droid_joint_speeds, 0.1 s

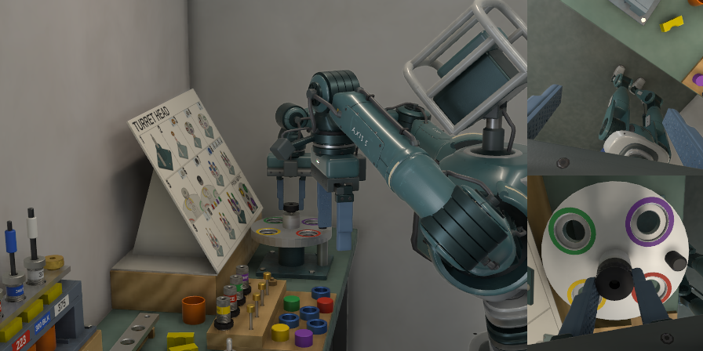R joints 115 66 -106 96 -80 96 -67, 454 -376 1138, 0 0 -100, -99 -12 0, 36. L joints 159 71 -116 118 129 -115 71, 280 320 1293, -1 0 -100, 34 -94 0, 110. Torso joints 482. Base. Camera 152 1551 1670, 18 -96 -23, -98 -18 -1

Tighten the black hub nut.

[-0.03, 0.02, 0.04, 0.02, -0.04, -0.01, 2.26, 0.76, 0.00, 0.01, 0.00, 0.01, 0.00, 0.00, 0.00, 0.00, 0.002, 0.000, 0.000, 0.00]
